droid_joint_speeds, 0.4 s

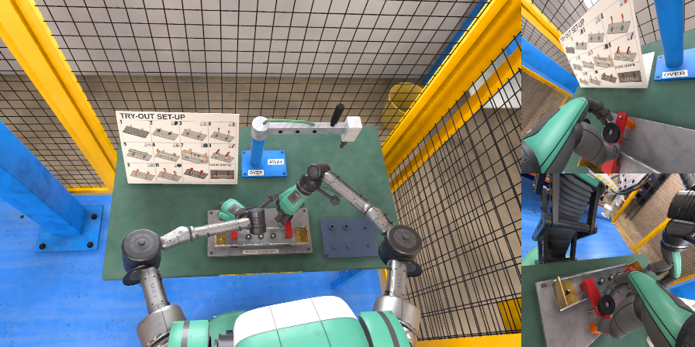R joints 76 30 -91 66 119 -80 -98, 470 -95 112, 0 1 -100, -61 79 1, 43, tips 15 18 124, 24 75 125, 6 75 126, -10 40 66, -21 39 60. L joints 78 29 -100 102 44 -97 123, 470 97 116, 1 -1 -100, -71 -70 0, 42, tips 15 -18 124, 24 -75 126, 7 -75 126, -10 -41 66, -21 -39 59. Torso joints 381. Base. Camera 35 126 1336, 44 -10 -89, -5 -100 8

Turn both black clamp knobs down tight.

[0.05, -0.45, -0.07, -0.54, -0.17, -0.64, -0.95, 0.68, -0.002, 0.010, 0.000, 0.000, -0.013, 0.000, 0.000, 0.000, -0.002, 0.000, 0.000, 0.000, 0.000, 0.000, 0.000, -0.14, -0.32, 0.22, -0.49, 0.29, -0.47, 0.69, 0.82, 0.000, -0.011, 0.000, 0.000, 0.011, 0.000, 0.000, 0.005, 0.001, 0.000, 0.000, 0.000, 0.000, 0.000, 0.000, 0.001, 0.000, 0.000, 0.000]
